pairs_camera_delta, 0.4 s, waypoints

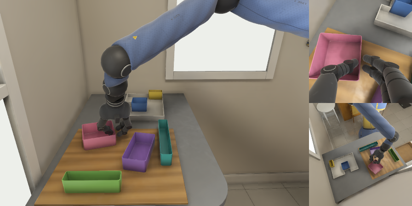R -161 112 866, -15 64 75, 95 -12 29, 11, tips 0 -17 177, 15 16 178, -15 16 178. Base. Camera 506, 1 -92 -40

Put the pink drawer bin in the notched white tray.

position x=+0 y=+0 z=+0 grip=-11 thumb thumb_x=+0 thumb_y=+6 thumb_z=+0 index index_x=+0 index_y=-5 index_z=+0 middle middle_x=+0 middle_y=-4 middle_z=+0
